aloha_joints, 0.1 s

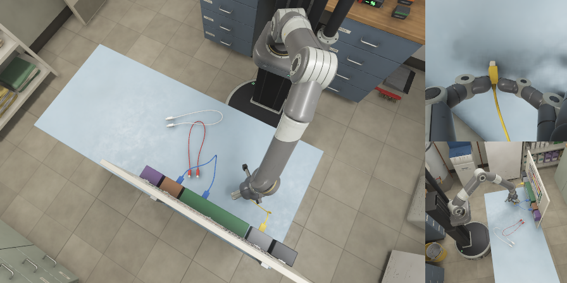R joints -27 54 -16 88 -5 40 -132, 680 133 28, 13 -13 -98, -70 69 -18, 8, tips 0 -19 158, 30 115 165, 0 12 159, -30 115 164. Torso joints 789. Base. Camera 822 112 1162, -25 -19 -95, -46 88 -6
[-0.473, 0.936, -0.271, 1.542, -0.094, 0.701, -2.302, 0.05, 0.000, -0.019, 0.158, 0.030, 0.115, 0.165, 0.000, 0.012, 0.159, -0.030, 0.115, 0.164, 0.789, 0.000, 0.000, 0.000]

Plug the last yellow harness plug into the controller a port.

[-0.479, 0.939, -0.277, 1.543, -0.095, 0.694, -2.293, 0.00, 0.000, -0.013, 0.155, 0.030, 0.107, 0.170, 0.000, 0.005, 0.155, -0.030, 0.107, 0.169, 0.789, 0.000, 0.000, 0.000]
